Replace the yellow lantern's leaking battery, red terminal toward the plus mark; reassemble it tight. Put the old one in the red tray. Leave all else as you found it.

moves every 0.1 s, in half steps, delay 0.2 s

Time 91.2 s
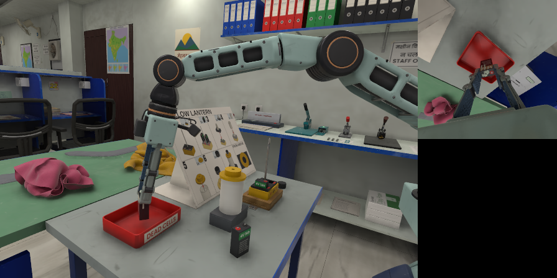C512 R464562381482598493536500407035e563479383

R500510500
R500506500500500500515
R500504500
hold
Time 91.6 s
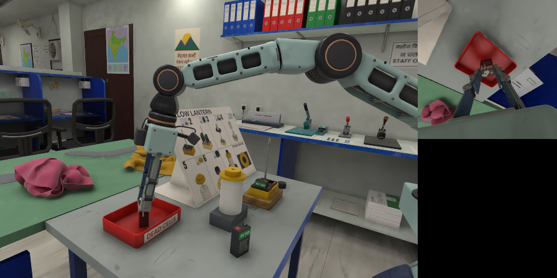C512 R463566381482598493536500407039e563480384

hold
hold
hold
R500482500
R504466499
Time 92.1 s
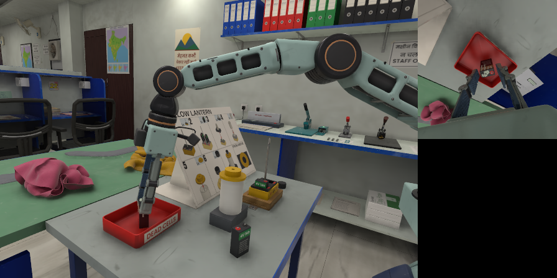C512 R463566381482598493536500407050e563481384

R517462494500506500500
R535470485499514498500
R558474474499520498500
R583478464499524498500
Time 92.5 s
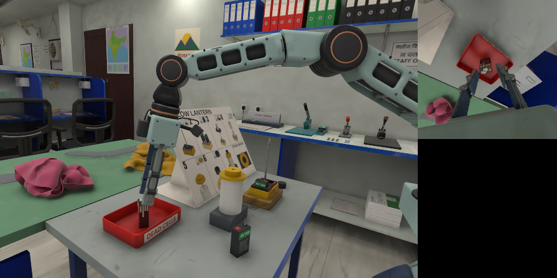C512 R466560380482598494532500405050e565477383

R598482459501530497500
R595486458500538496503
R582492463500552494503
R569494468500566496500
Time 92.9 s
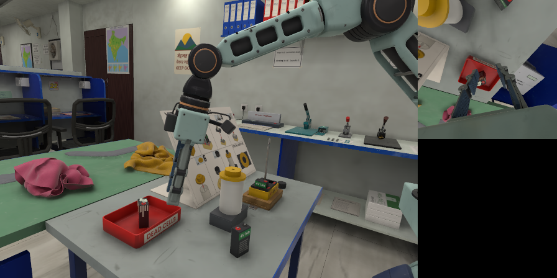C512 R484556372481598498512500401050e578458378

R555498475501576497500
R549502482500578500500
R561506479500570500500
R574506474503556501500
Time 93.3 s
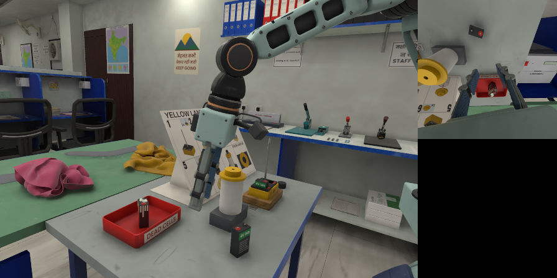C512 R499555366484598507461500408051e589448368

R575506472503540501500
R567506475501528502500
R547508482500518500500
R526506490500512500500
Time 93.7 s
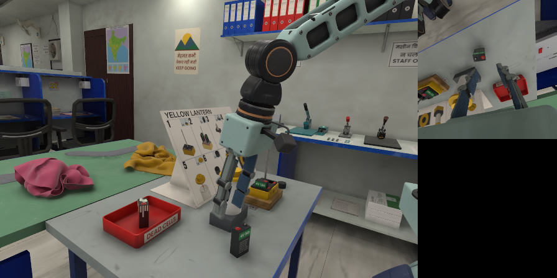C512 R515556360486598514428499430053e600442360

R513506495
R506502498501504497500
hold
R500502500500500500500
